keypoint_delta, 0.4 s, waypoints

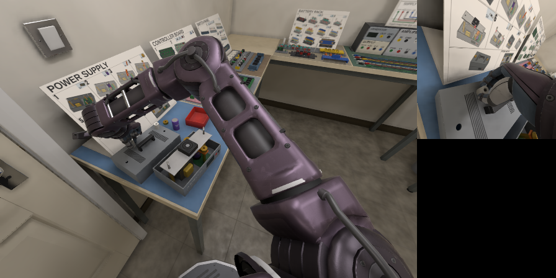R -269 407 378, 0 100 0, -13 0 99, 11, tips 13 27 104, 20 51 106, 5 50 105, -9 36 47, -18 35 42. Base. Head -31 46. Camera 484, 0 72 70, 100 0 0

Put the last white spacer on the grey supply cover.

R501487501504500463495500535t500476499i500523499m500525499r500499505l500498504 B500500500
